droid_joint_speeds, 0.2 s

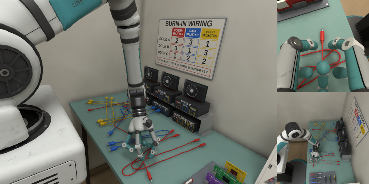R joints -25 52 111 -34 48 -53, 432 62 854, -18 -54 -82, -35 81 -46, 36, tips 0 -29 146, 29 -9 147, 16 22 108, 13 -17 93, -26 -8 108. Torso joints 780. Base. Camera 111 -305 1305, 56 75 -36, 81 -58 6

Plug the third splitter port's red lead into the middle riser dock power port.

[0.13, 0.17, 0.05, -0.22, -0.20, 0.13, 0.77, 0.000, 0.000, 0.000, 0.000, 0.000, 0.000, 0.000, 0.000, 0.000, 0.000, 0.000, 0.000, 0.000, 0.000, 0.000, 0.000, 0.000, 0.000, 0.00]
